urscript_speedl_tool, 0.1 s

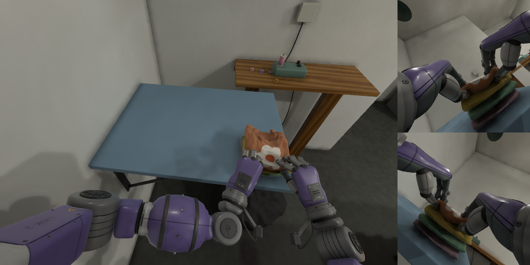R 256 467 290, -16 46 87, -15 -88 44, 4, tips 16 33 125, 22 53 126, 4 52 127, -13 48 121. L 173 458 303, 37 45 81, -26 89 -38, 4, tips 15 -34 125, 21 -53 126, 4 -52 127, -13 -47 122. Base. Head 8 48. Camera 545, 0 74 67, 100 0 0

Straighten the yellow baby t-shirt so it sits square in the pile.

speedl(in_tool([0.003, 0.016, -0.026, 0.00, 0.00, 0.00]), a=5) # right
rq_move(255) # right
set_thumb([0.000, 0.000, 0.000]) # right
set_index([0.000, 0.000, 0.000]) # right
set_middle([0.000, 0.000, 0.000]) # right
set_ring([0.000, 0.000, 0.000]) # right
speedl(in_tool([0.003, -0.013, -0.023, 0.00, 0.00, 0.00]), a=5) # left
rq_move(255) # left
set_thumb([0.000, 0.000, 0.000]) # left
set_index([0.000, 0.000, 0.000]) # left
set_middle([0.000, 0.000, 0.000]) # left
set_ring([0.000, 0.000, 0.000]) # left
set_base([0.000, 0.000, 0.00])
set_head([0.00, 0.00])
